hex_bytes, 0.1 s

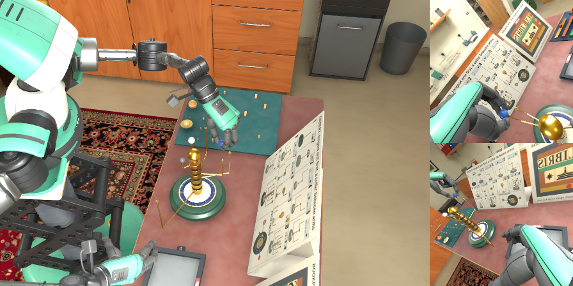R -233 946 518, -14 48 87, 96 27 1, 96, tips 15 -12 123, 21 106 124, 4 106 125, -13 107 122, -28 104 102. L 1 872 785, 0 100 2, -76 -1 65, 10, tips 15 -34 124, 24 -59 126, 6 -59 125, -10 -42 56, -22 -42 51. Base. Camera 1869, -2 74 67, 100 2 0

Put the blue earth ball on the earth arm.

8008008008008008000008008008008008008008008008008008008008008008008377EA827800800800FFF800800800800800800800800800800800800800800800800800800
